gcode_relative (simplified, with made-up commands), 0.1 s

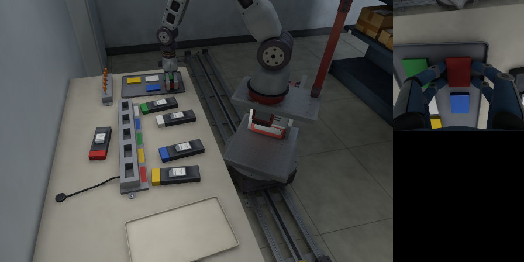R 333 -447 19, 0 0 -100, 83 56 0, 49, tips 19 -31 147, 18 33 147, -18 35 147, -18 -35 147. Base. Camera 1335 142 744, -68 -31 -66, -42 91 0

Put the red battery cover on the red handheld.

G91 G1 X0.0 Y0.0 Z0.0 A0.0 B0.0 C0.0 S39.9
M100 (thumb) 0.0 1.7 0.0
M100 (index) 0.0 -1.6 0.0
M100 (middle) 0.0 -1.6 0.0
M100 (ring) 0.0 1.2 -0.1
